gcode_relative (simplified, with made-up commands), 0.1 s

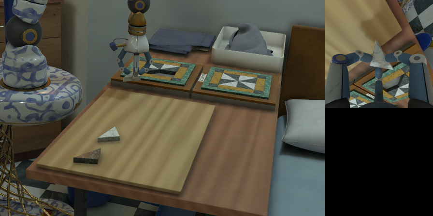R 376 172 71, -1 0 -100, -34 94 0, 32, tips 0 -25 133, 21 12 133, -21 12 133. Base. Camera 831 -1498 723, -19 90 -40, 97 24 7

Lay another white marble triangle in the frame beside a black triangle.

G91 G1 X4.4 Y23.4 Z-0.5 A-0.1 B0.1 C-5.6 S17.4
